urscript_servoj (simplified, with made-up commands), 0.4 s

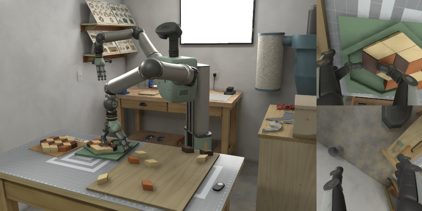R joints -10 137 2 93 -74 45 15, 445 -533 1273, 0 0 -100, 0 100 0, 126, tips 0 -75 145, 23 74 147, 0 74 147, -23 74 147. L joints 109 40 -124 107 -66 7 -67, 507 237 1001, 0 1 -100, 76 -66 -1, 29, tips 0 26 129, 23 -84 142, 0 -21 131, -23 -87 141. Torso joints 835. Base. Camera 749 1695 1570, -32 -92 -23, -94 33 -2
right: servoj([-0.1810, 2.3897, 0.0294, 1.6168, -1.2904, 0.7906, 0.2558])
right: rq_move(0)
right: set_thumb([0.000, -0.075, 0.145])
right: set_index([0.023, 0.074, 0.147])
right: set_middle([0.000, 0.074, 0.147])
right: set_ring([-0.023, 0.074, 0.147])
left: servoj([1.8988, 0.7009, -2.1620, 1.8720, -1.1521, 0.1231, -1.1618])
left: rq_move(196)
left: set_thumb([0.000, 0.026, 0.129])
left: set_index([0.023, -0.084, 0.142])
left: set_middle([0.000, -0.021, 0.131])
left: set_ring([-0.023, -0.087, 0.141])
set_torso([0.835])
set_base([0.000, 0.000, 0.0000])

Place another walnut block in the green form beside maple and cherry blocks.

left: servoj([1.9029, 0.7011, -2.1599, 1.8689, -1.1562, 0.1287, -1.1648])
left: rq_move(192)
left: set_thumb([0.000, 0.027, 0.129])
left: set_index([0.023, -0.085, 0.142])
left: set_middle([0.000, -0.022, 0.131])
left: set_ring([-0.023, -0.086, 0.141])
set_base([0.000, 0.000, -0.0005])
